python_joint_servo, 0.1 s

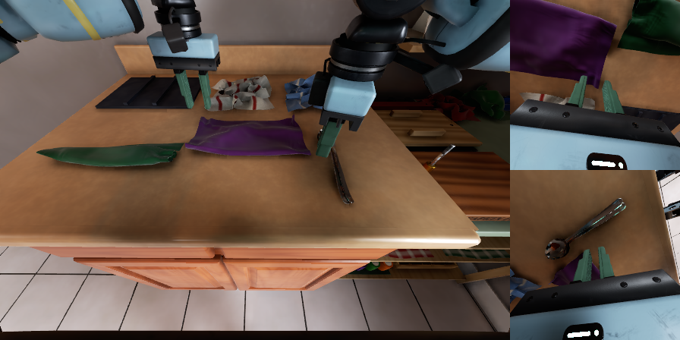R joints 150 33 -90 105 113 -97 4, 470 -124 958, 0 0 -100, -94 35 0, 14. L joints 148 19 -94 68 107 -102 47, 606 128 971, 0 3 -100, 4 100 3, 30. Torso joints 261. Base. Head 0 49. Camera 236 0 1158, 66 0 -75, 0 -100 0
right.servo_j([2.611, 0.573, -1.566, 1.835, 1.968, -1.698, 0.074])
right.gripper.move(0.014)
left.servo_j([2.576, 0.337, -1.643, 1.190, 1.867, -1.772, 0.826])
left.gripper.move(0.030)
torso.move(0.261)
base.move(0.000, 0.000, 0.000)
head.move(0.001, 0.848)

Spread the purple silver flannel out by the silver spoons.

right.servo_j([2.621, 0.543, -1.595, 1.764, 1.963, -1.690, 0.184])
left.servo_j([2.570, 0.332, -1.645, 1.178, 1.862, -1.769, 0.817])
head.move(0.003, 0.848)
